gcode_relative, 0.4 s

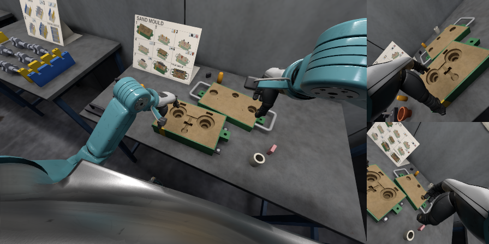R 395 -97 332, 0 0 -100, 100 0 0, 45, tips 15 17 124, 24 77 126, 6 77 125. L 396 176 172, 0 0 -100, -97 23 0, 96, tips 15 12 123, 21 -106 124, 4 -106 125. Base. Camera 95 19 628, 53 17 -83, 30 -95 0

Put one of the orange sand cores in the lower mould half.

T1 G91 G1 X0.0 Y0.0 Z0.0 A0.0 B0.0 C0.0 S45.1
M100 (base) 70.9 33.1 10.5
